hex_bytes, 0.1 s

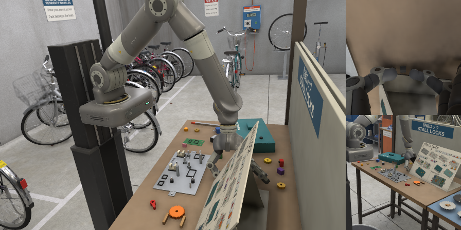R 151 586 764, -4 97 -26, 97 -3 -25, 23, tips 0 -25 158, 30 122 159, 0 22 160, -30 125 157. Base. Camera 599, -4 38 93, 99 10 0

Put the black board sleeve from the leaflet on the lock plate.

8097F7810800800800D79800800800800800800800800800800800800800800800
